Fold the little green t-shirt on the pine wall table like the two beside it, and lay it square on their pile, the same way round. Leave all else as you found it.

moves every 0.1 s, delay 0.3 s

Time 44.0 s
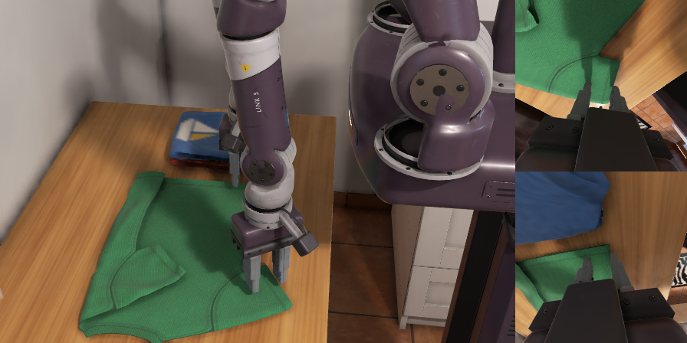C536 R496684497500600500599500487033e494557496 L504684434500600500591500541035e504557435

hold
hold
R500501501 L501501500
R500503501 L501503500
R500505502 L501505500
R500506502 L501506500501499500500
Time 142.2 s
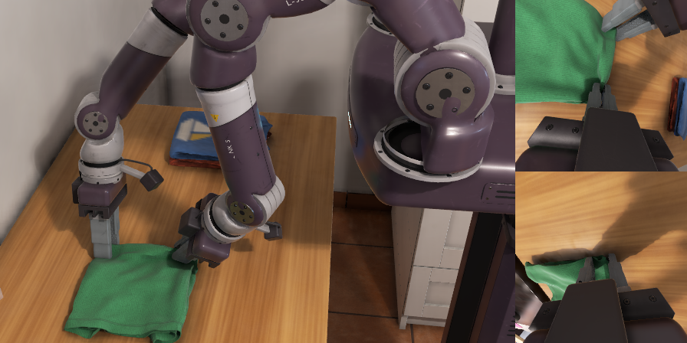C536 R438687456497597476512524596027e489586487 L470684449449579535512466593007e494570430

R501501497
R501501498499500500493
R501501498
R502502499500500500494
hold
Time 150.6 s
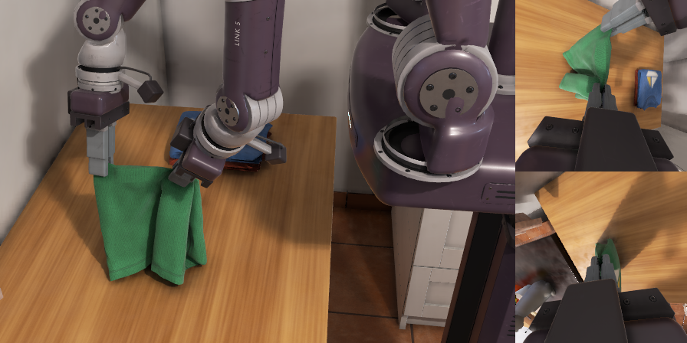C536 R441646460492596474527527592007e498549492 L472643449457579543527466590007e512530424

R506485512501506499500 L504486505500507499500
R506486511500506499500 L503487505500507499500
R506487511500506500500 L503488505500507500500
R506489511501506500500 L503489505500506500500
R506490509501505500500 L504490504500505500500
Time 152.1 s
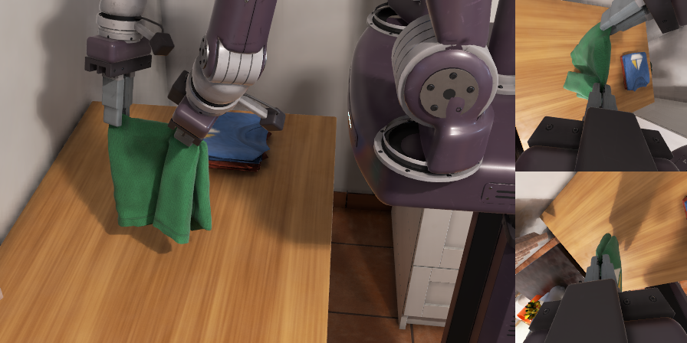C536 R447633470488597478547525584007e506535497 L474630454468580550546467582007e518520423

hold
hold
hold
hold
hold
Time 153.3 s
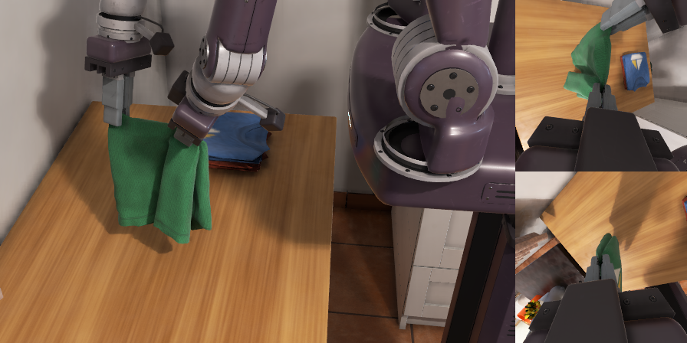C536 R447633470488597478547525584007e506535498 L474630454468580550546467582007e518520423

R508493514501506499500 L506494508498506501500
R509494516501507499500 L506494509498507501500
R510494517501507498500 L506494510499508501500
R511493518501508498500 L506493511499509502500
R512493519501509498500 L506493511498509502500
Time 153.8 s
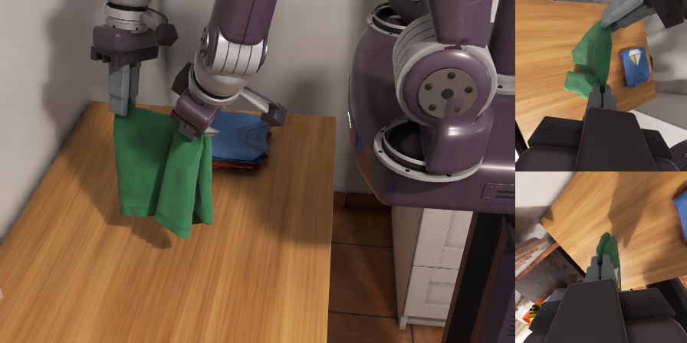C536 R449630476487597480554524580007e510531501 L476628457471581551554470579007e520518424

R514492521501509498500 L507492513498509502500
R515492522502509498500 L508492514498510502500
R515492523502510498500 L508492515498510502500
R515492524501511497500 L508493516498511502500
R516493525501511497500 L508494516498511503500
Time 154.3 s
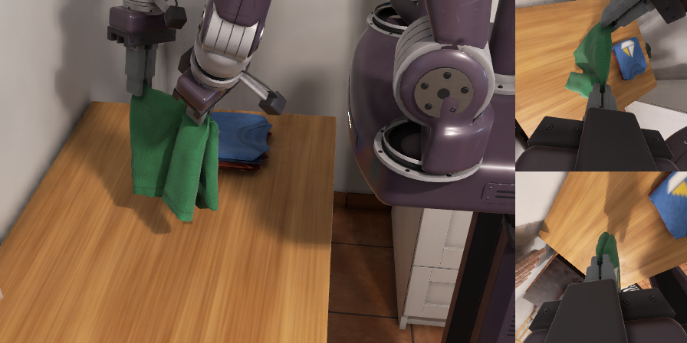C536 R456627486487598483567521571007e516525505 L479625463476582552567475570006e523515427

R517494525501511497500 L508494517498511503500
R518494526501511497500 L508494518498511503500
R518495526501511497500 L509495518499511502500
R519496526501511497500 L509496519499511502500
R519497526501511497500 L508497520499511503500
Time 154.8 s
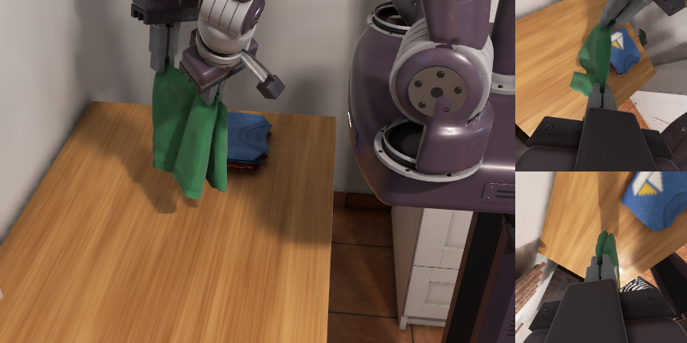C536 R464623499488598487581517557007e523520511 L483622472483583552581482556006e526514430

R519498527501511497500 L509498520499512503500
R519499527501511497500 L509498520499512503500
R520499526501511497500 L509499521499511503500
R520499526501511497500 L509499521499510502500
R520499526501510497500 L509499521499510502500
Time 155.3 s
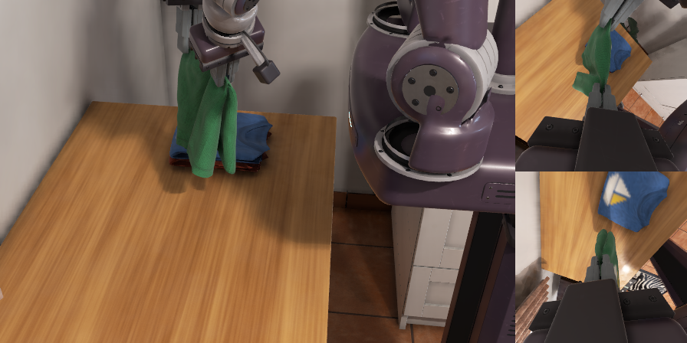C536 R474622513491599490591512539007e529517516 L487620483490584553591487538006e526514435

R519499525501510497500 L509499521500510503500
R519499524500510497500 L509499521500510502500
R519500524500510498500 L509499520500510502500
R519500523501509498500 L508500520499510502500
R518500522501508498500 L508500520499509502500
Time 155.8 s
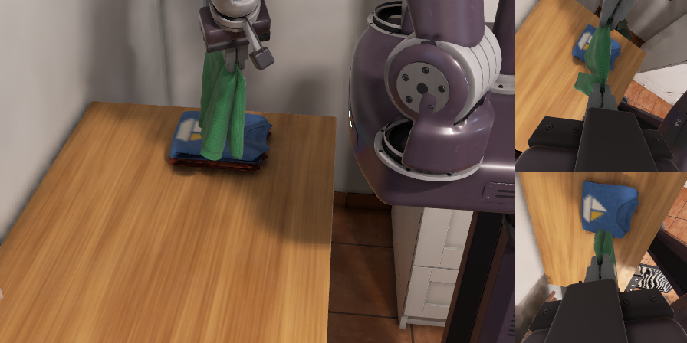C536 R484622527494599492598508521007e534515521 L491621495496585552598492521006e525515441

R517500521500508497500 L508500519500508502500
R516500520500508498500 L508500518500508502500
R515500519500508498500 L507499517500508502500
R514500518500507498500 L507499517500507502500
R513500516501506498500 L507500516500506502500
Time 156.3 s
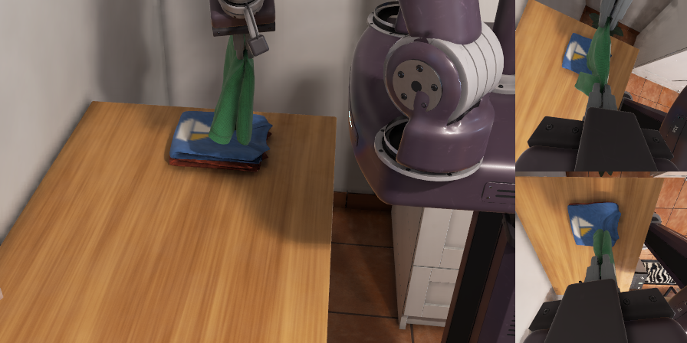C536 R493623539496600491600504505007e538514525 L495621506501586551600496504006e525517448

R513500515501506498500 L507501514500505501500
R511500513500505499500 L506499512500505501500
R510500512500504499500 L505500511500505501500
R509499510500504499500 L504500510500504501500
R507499508500503499500 L504500508500503501500
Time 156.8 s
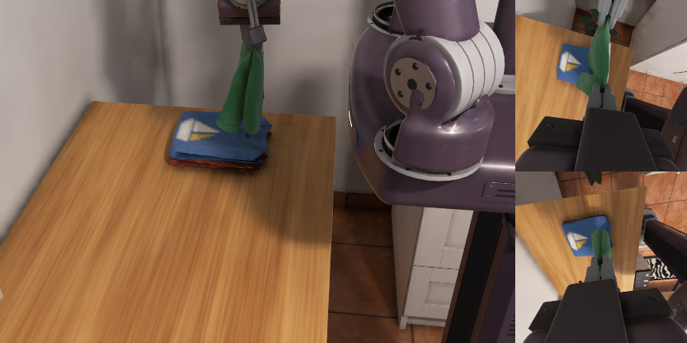C536 R501623548498600492600502492007e540514529 L498621515505586550600499492006e525519453

R504499504
R502499500501501500500
hold
hold
hold
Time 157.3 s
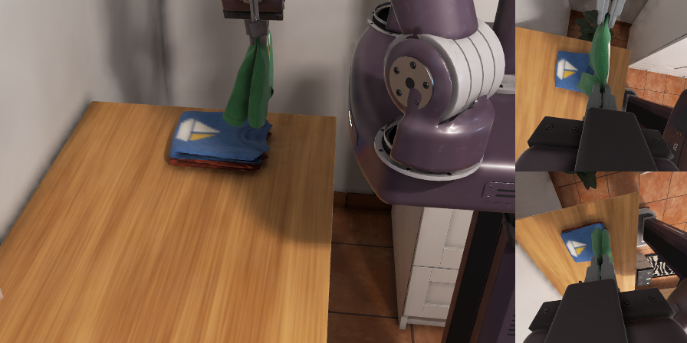C536 R504623552498600491599500488007e541514530 L500622520506587549599500487006e525520455

hold
hold
R501499498
hold
hold
L501499499
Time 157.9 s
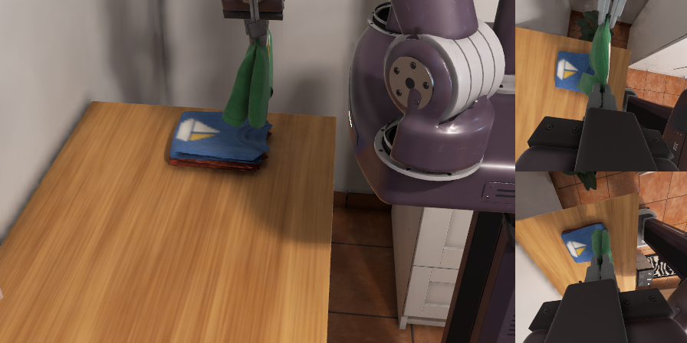C536 R504623552498600491599501487007e541514530 L500622520506587549599500487006e525520455

hold
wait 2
R502500498 L501499498
R503501497500500499500 L502500497
R505501497 L504501497499500500500
R506501497 L506502497
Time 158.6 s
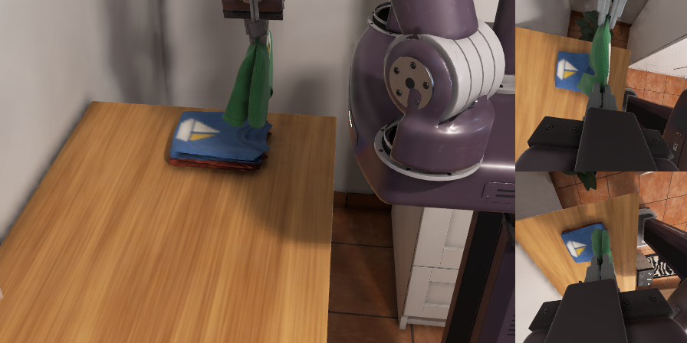C536 R504624552498600491599501487007e541514530 L500622520506587549599500487006e525520455

R507502498 L508502497499500500500
R509503498 L509502497498500500500
R509503498 L509503497
R509502498 L509504497499500500500
R510502497 L509504497498500500500
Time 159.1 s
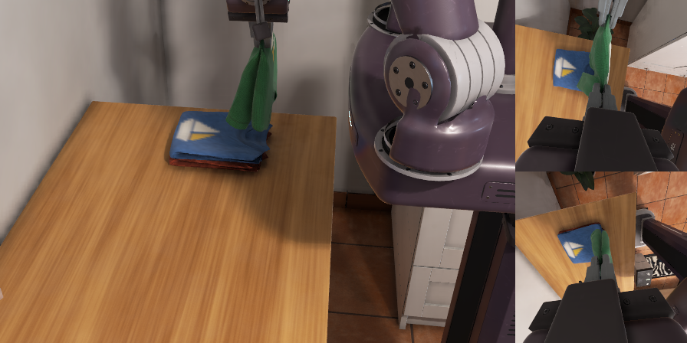C536 R507625551499600491599500487007e542514530 L503623519506588547599500487006e526520455

R510503497 L510504496
R509503498 L510503496499501500500
R510503498 L509503497498500501500
R509503498 L509503497
R508502498 L509503497499500500500
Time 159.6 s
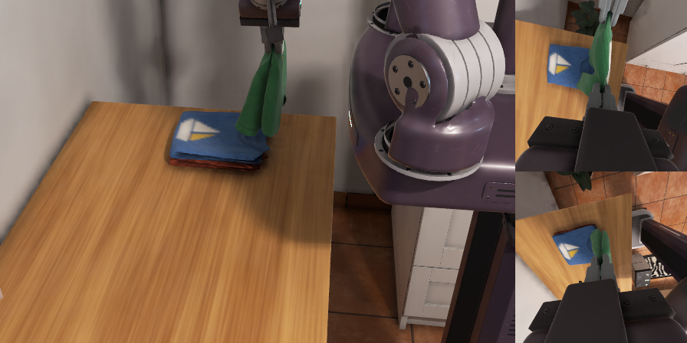C536 R512627551499600491599500487007e543514530 L508626518506589545599500487006e528520456

R507502498 L507502497499501500500
R507502498 L506502497499501500500
R506501498 L506502498499500500500
R504501498 L505501498499500500500
R503500498 L503500498
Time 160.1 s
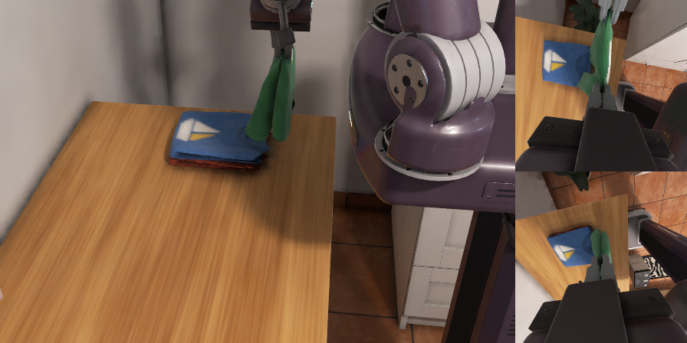C536 R516629550499600491599500487007e545514530 L511627517506590543599500487006e530520457

hold
hold
hold
hold
hold
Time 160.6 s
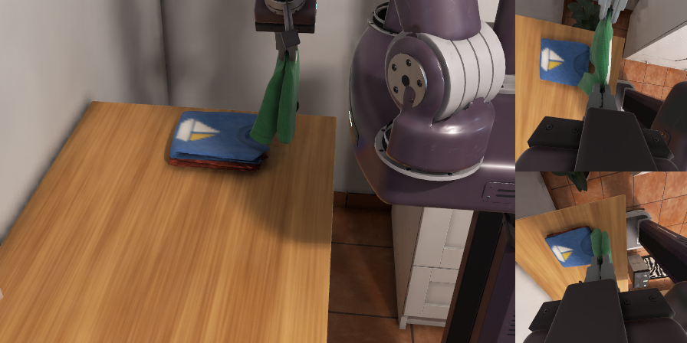C536 R517630550499600491599500487007e545514530 L513628517506591542599500487006e530520458

L500499498
hold
hold
hold
hold
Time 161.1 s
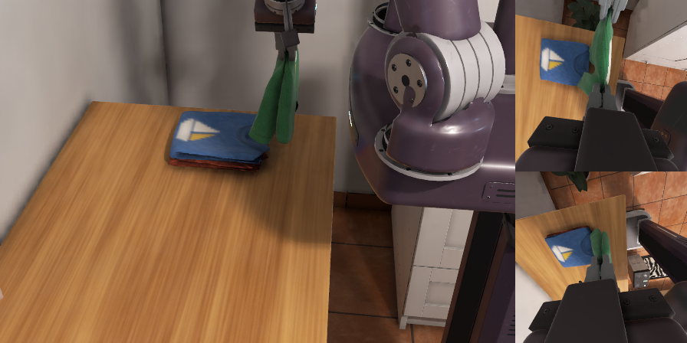C536 R517630550499600491599500487007e545514530 L512628517506591542599500487006e530520458

hold
hold
R502501499500500499500 L502501497500499499500
R504503498500500498500 L504503496500499498500
R505504497500500497500 L505504496500500497500
R506504497500500496500 L506505496499500496500
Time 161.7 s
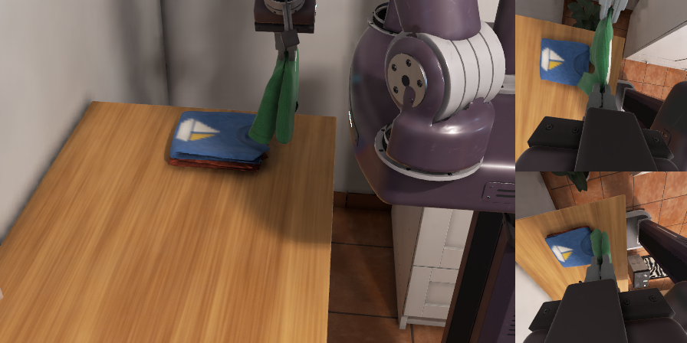C536 R517630550500600491599499487007e545514530 L513628516506591542599499487006e530520458

R506505496500500496500 L506506495499500495500
R507506496500500496500 L506507495500500495500
R507507496500500495500 L507507495500500495500
R506508496499500495500 L506508494499500496500
R505509496499500495500 L505509495499500496500
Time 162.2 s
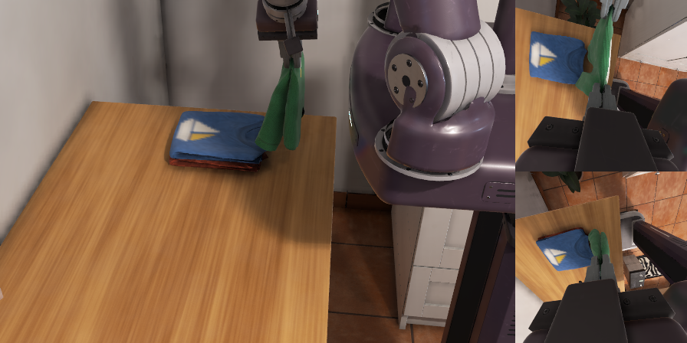C536 R520633548507599491599492488007e542516532 L515632515513590541599492488006e528522459

R504509496500500496500 L504509496500500495500
R503509497500500497500 L503509496500500496500
R503509497500500497500 L503509495500500497500
R503508497500500497500 L503509496500500497500
R503507498500500497500 L503508497499500497500
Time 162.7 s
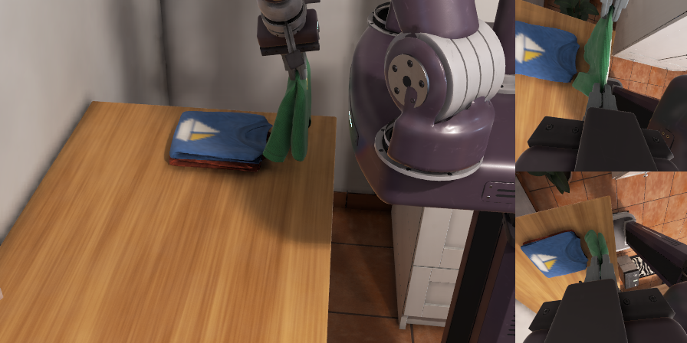C536 R522638547515598489598484488007e536519535 L518637513520589540598484488006e525525461

R502506498 L502506498
R501505498500500499500 L501505498500501499500
R501502499
hold
R501499499
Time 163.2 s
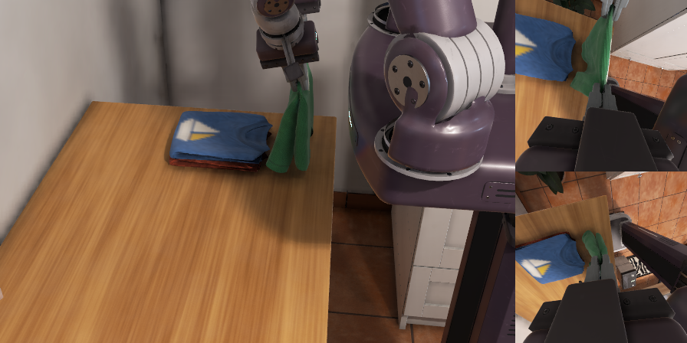C536 R523643546519597489597480488007e532522537 L518641512524589539597480488006e523528464

hold
hold
hold
R499499500 L499499500
R496499501501501500500 L497499501
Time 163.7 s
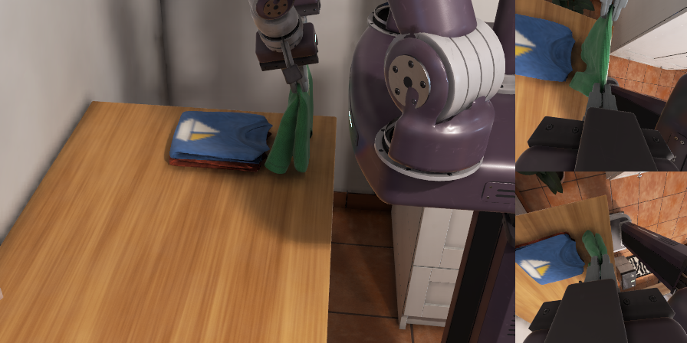C536 R523643546519597489597480488007e532522537 L518641512524589540597480488006e523528464

R494499502 L494500502500500499500
R492499503 L492500502
R490500504 L491500503
R489501504500500500500 L490500503
R489501504 L488501503
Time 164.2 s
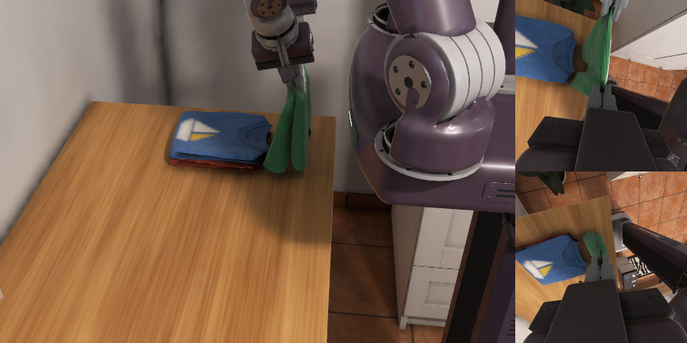C536 R520643547519598489597479487007e531523538 L516641513524589540597479488006e521529464

R488501505 L487501504
R487501504 L488502504
R486501504 L487502504
R486502504 L486502503
R487502504 L486502503
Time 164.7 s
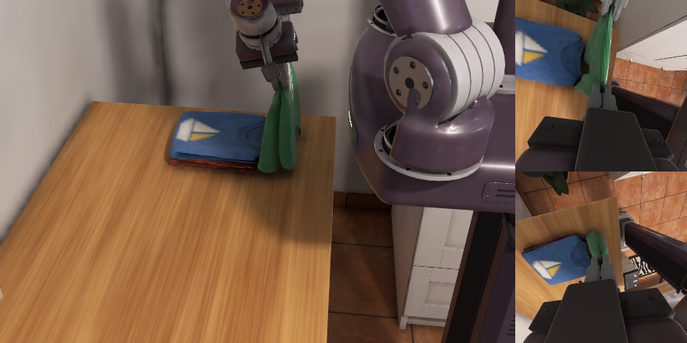C536 R514644550520597489597479487007e527526539 L509642516525588540597479488006e517532465

R487503504 L487502504
R486503504 L487503503
R487504503 L487504503
R488504503 L488504502
R488504503 L488504502
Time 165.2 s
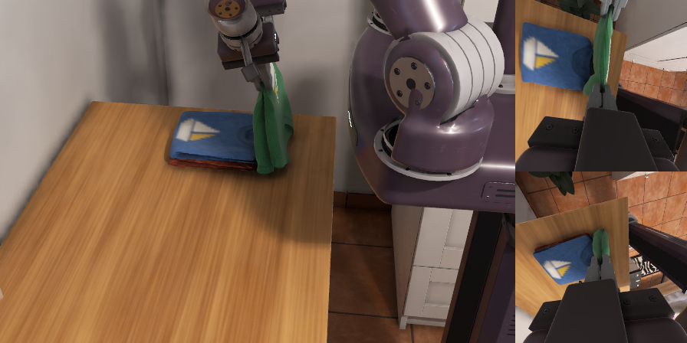C536 R506646553520597489597479487007e522529541 L501644519525588540597479488006e513536467

R489503502 L489503502
R491503502 L490503501
R492503502 L492503501
R493502501 L494503501
R495502500 L495502500
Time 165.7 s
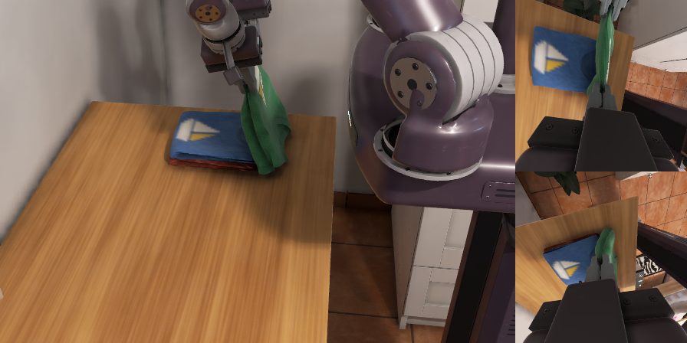C536 R499648555520597489597479487007e518533542 L494647521525588540597479488006e509540468

hold
R500499500
hold
hold
R500499499
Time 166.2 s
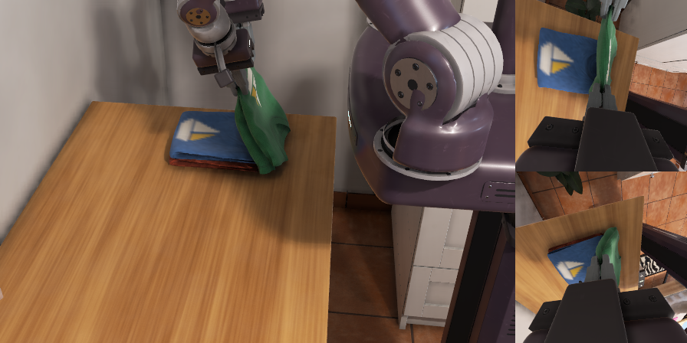C536 R497649556519597489597479487007e516534543 L492648521525588540597479488006e507542468

hold
R499499499 L499500499
R497501499500500500500 L497501500499500501500
R495502499 L494502500
R493503500 L493503499
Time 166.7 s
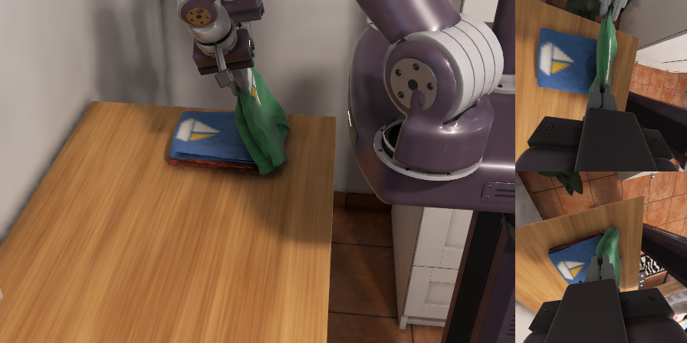C536 R496649556519597489597479487007e516534543 L492648522524588540597479488006e507542468

R491504500 L491504499
R491505499 L490505499
R490506499 L490506499500500501500
R489507500500500501500 L490506500
R488507500 L489507500
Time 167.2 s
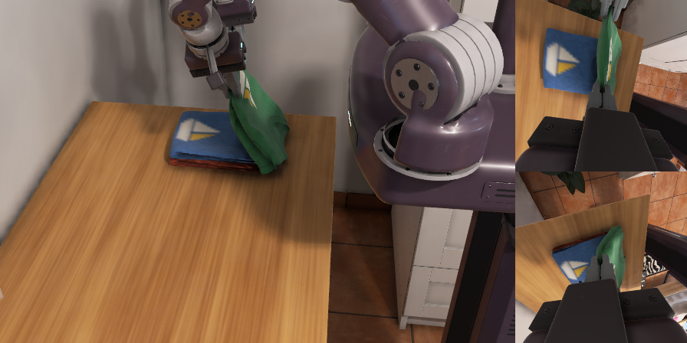C536 R492652556520597489597479487007e513538543 L487650522524589539597479488006e505545468

R488508499 L488508500
R488508499500500501500 L488509499501500501500
R488509500 L488509499
R489509500501500501500 L488509500500500502500
R489509499501500502500 L489509500
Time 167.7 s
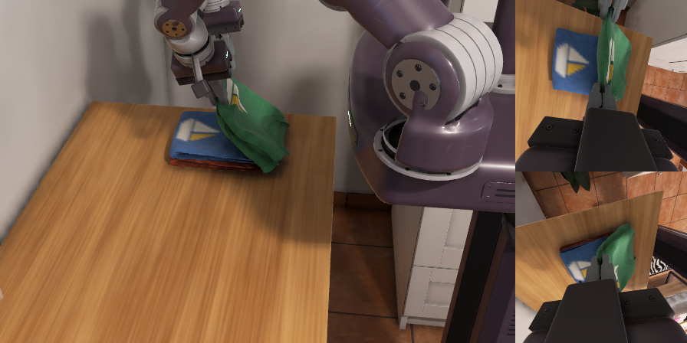C536 R485656556519598488597480487007e508543544 L481655523523589539597480488006e501551469

R489509499 L490510499
R490510499 L490510499501500501500
R490510499500500501500 L490510499
R491509499500500502500 L491509499500500502500
R493508499 L493508499
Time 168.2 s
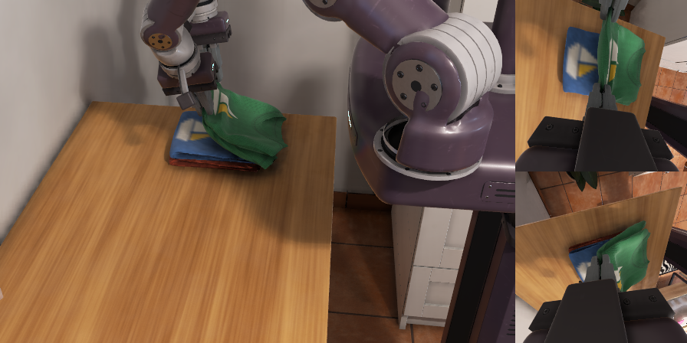C536 R479662557517598489597481488007e504549544 L474661523522589540598482487006e497558469

R494507499 L494507499
R495507498501500501500 L495506499
R495505499501500502500 L495505499501500501500
R497503499 L497503499
L499501499500500501500
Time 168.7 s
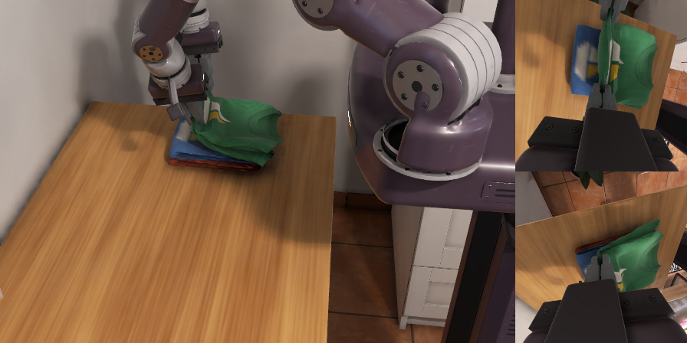C536 R474667556516598489598483488007e501554544 L470666523520590539598483487006e495563470

hold
hold
R501499499
hold
hold
R500500499 L500500499501499499500
